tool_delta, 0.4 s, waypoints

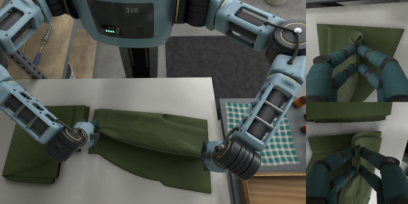R -226 699 199, 1 91 42, 3 -42 91, 2, tips 18 -10 130, 19 8 132, -19 8 132, -19 -9 131. L 179 645 100, 1 98 18, -4 18 -98, 0, tips 18 7 132, 19 -9 132, -19 -8 132, -19 9 131. Base. Camera 790, 0 91 41, 100 0 0

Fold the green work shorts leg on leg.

R499534490504500500498t500528482i500457464m500459465r500541467 L503442464495500499500t501469479i500542465m500542464r500459466 B500500500
